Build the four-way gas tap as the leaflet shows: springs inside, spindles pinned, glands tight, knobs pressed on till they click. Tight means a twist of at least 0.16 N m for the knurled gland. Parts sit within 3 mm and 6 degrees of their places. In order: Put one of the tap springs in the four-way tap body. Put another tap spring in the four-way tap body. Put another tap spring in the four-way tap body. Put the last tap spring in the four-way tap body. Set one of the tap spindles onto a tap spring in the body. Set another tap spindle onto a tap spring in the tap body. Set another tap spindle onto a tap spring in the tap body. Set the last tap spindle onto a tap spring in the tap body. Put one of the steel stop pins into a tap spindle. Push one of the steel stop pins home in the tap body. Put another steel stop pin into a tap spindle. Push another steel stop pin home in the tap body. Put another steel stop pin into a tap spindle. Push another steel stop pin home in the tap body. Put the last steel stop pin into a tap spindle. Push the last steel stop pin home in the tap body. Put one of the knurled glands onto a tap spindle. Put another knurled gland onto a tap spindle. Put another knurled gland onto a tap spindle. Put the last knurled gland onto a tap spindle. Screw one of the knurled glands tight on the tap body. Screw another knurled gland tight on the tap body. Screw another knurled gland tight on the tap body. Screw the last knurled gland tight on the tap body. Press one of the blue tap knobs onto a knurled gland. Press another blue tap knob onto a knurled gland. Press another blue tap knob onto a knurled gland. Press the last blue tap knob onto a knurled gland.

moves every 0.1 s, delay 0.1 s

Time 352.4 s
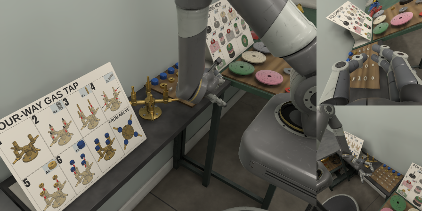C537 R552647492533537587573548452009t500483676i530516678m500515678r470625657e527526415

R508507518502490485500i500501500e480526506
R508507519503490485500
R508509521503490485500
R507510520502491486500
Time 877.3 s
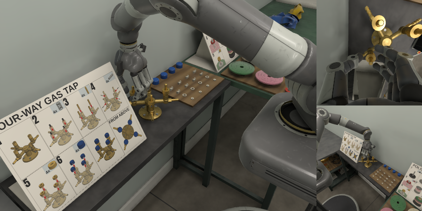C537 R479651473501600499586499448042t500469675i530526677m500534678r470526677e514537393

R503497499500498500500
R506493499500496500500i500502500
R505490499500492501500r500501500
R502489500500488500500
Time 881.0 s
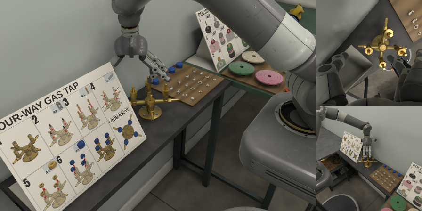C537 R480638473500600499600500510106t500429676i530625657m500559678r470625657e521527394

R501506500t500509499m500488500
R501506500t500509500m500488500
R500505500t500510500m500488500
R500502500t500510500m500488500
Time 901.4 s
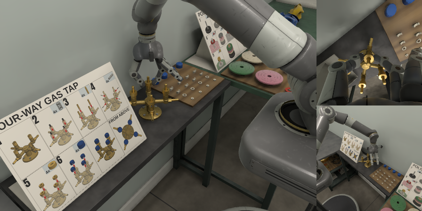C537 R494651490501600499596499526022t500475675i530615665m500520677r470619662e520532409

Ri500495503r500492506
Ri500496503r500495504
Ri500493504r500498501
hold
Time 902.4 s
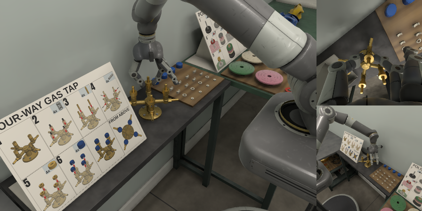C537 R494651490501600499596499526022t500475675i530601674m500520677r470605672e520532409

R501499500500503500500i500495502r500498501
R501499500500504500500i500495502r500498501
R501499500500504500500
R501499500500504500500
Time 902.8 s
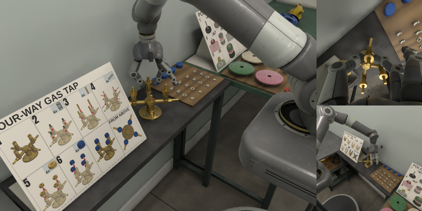C537 R494651490501600499598499522022t500475675i530596676m500520677r470601674e519532409

R501499500500504500500
R501499500500505500500
Rr500498501
R501499500500502500500
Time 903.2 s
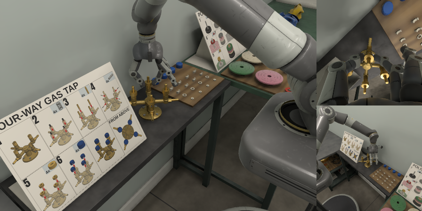C537 R494651490501600499599499516022t500475675i530595676m500520677r470600674e519532409

R501499500500502500500
R501499500500502500500
R501499499500502500500
R501499499500502500500
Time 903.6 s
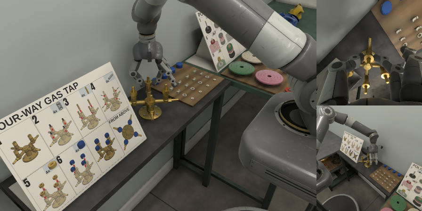C537 R494651490501600499599499515022t500475675i530595676m500520677r470598675e519533408

R501499499500502500500
R501499499500502500500
R501499499500502500500
R501499499500502500500
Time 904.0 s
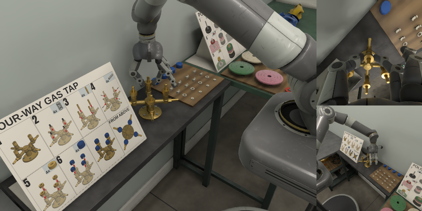C537 R494651490501600500599499513022t500475675i530595676m500520677r470598675e519533408

R501499499500502500500
R501499499499503501500
R501499499499503501500
R501499499500504500500
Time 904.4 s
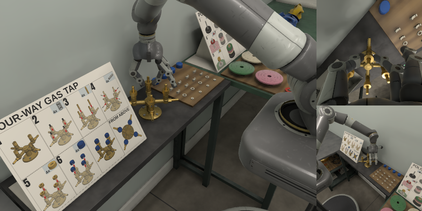C537 R494651490500600499600500510022t500475675i530595676m500520677r470598675e519533408

hold
R501499498500502500500
R501499498500502500500
R501499498500503500500
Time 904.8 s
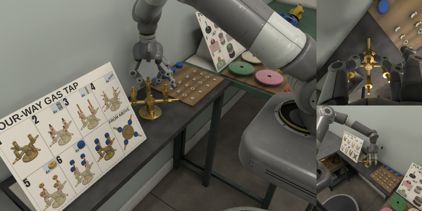C537 R494651490500600500600500506022t500475675i530595676m500520677r470598675e519533408

hold
R501499499499502500500
hold
R501499499500502500500
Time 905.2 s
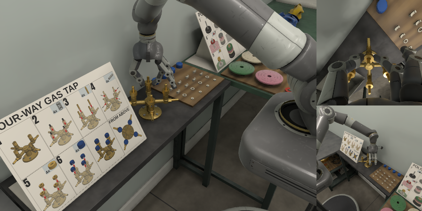C537 R494651490500600499600500504022t500475675i530595676m500520677r470598675e519533408

hold
R500500500500499500500
hold
hold
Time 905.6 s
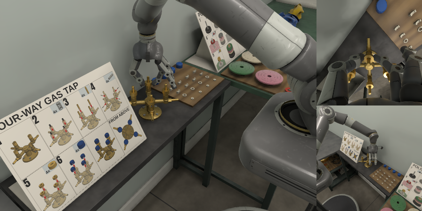C537 R494651490501600499600499505022t500475675i530595676m500520677r470598675e519533408

hold
R501499499
Rt500513495m500481493
Rt500501500m500499500
Rt500499500m500501500
Rt500497500m500502500
Rt500497499m500503499
R500500500t500494500i500509496m500507500r500507496
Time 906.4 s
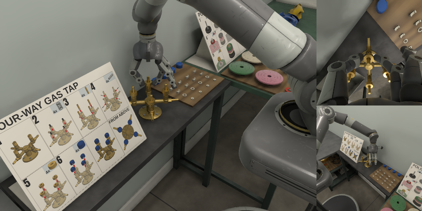C537 R494651490500600499600500504027t500472676i530595676m500523678r470598675e519533408

Rt500494500i500517491m500507500r500515491
Rt500497500i500517491r500516490
Ri500516489r500515490
Ri500514489r500512490
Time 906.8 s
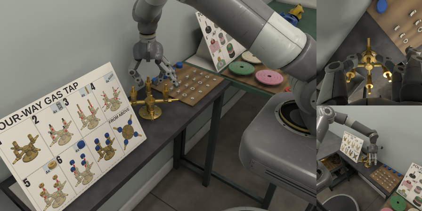C537 R494651490500600499600500504039t500467676i530611668m500529678r470612667e519533408

Ri500511491r500510492
Ri500508494
Ri500504497
Rr500503497
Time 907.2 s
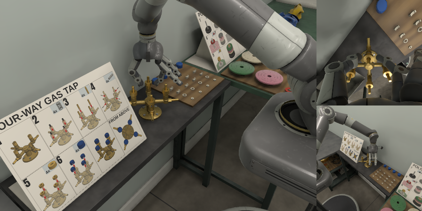C537 R494651490500600499600500504039t500467676i530624658m500530678r470622659e519533408

hold
R500495500
R500487500500501500500r500503497
R500477499500502500500
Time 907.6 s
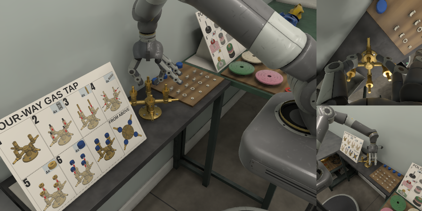C537 R494648490501600499600499504039t500467676i530624657m500530678r470621660e520531407

R500468499499503500500r500505496
R503469501499506500500
R507478505499509500500r500503497
R510488508498512501500
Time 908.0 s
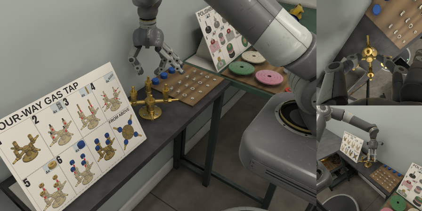C537 R495636490500600498600500494039t500467676i530624657m500530678r470625657e524526406

R512495510497515501500
R515499512497516501500
R515500512498516501500
R515500512498516501500
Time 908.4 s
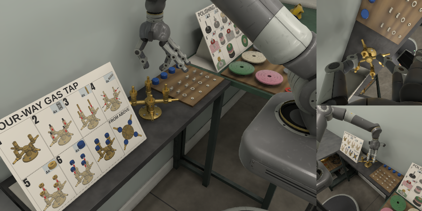C537 R501635495498600495596501470039t500467676i530624657m500530678r470625656e525526411

R515500512498516501500
R515501512498516501500t500502500m500497500r500499501
R515500512497516501500t500505499i500497502m500492498r500495504
R514500513497516501500t500502500i500499500m500497500r500499501
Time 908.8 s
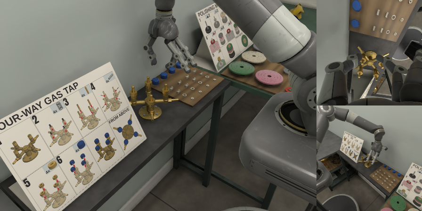C537 R508635501494600492585501447035t500469676i530624658m500527678r470624657e527526416

R514501514498516501500t500499500i500501499m500502500r500501499
R513502514498516501500m500505501
R513502515498516502500
R513503517498516502500
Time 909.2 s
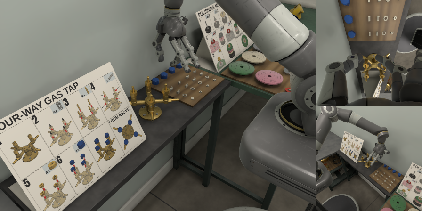C537 R514636507490599491569500427037t500468675i530625657m500529678r470625657e528527423

R512503518498516502500
R510504519498516503500
R510504520499516503500
R510505520499516503500
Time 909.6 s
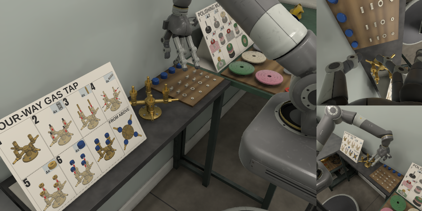C537 R519637516484598491548500412038t500468675i530625657m500529678r470625657e531530431

R509506520499516503500
R509506522499516503500
R509505522499516504500
R510506521499516504500
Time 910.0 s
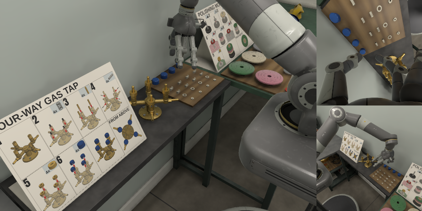C537 R522640525477597494525499403038t500468675i530625657m500529678r470625657e533533439

R510506522499516503500
R509506522499516503500
R509506522499516504500
R509507523499515503500
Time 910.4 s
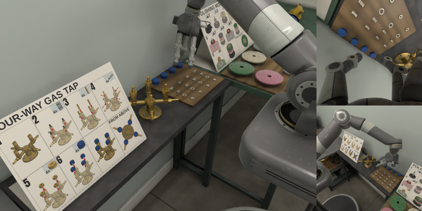C537 R526643535471596498500498400038t500468675i530625657m500529678r470625657e537537446

R508509525499514503500
R507512528500513502500
R507515532500512501500
R505518532500510500500
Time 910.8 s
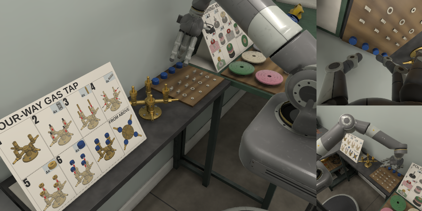C537 R530648548469595502479496402038t500468675i530625657m500529678r470625657e540544455

R504520532501509500500
R503522526501506500500
R501524516501503500500
R499523508
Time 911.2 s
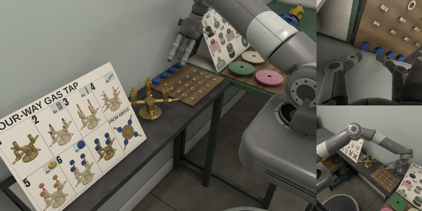C537 R531658559470595505470496405038t500468675i530625657m500529678r470625657e543556464

R498518504
R499510502
R500504501
hold
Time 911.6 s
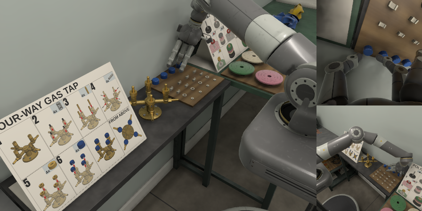C537 R531664561470595506470496405038t500468675i530625657m500529678r470625657e543559465

hold
hold
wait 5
R499502500
R499504501
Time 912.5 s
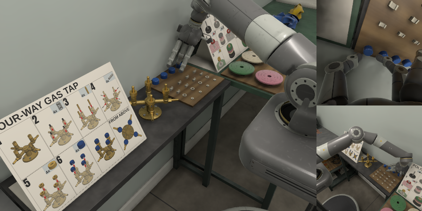C537 R530664561470595506470496405038t500468675i530625657m500529678r470625657e543560465

R499505501
R499505501
R499505500
R499504500
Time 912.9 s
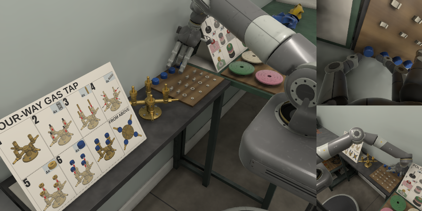C537 R530666561470595506470496405038t500468675i530625657m500529678r470625657e543561466

R500504501
R500505500
R500505500
R500504500
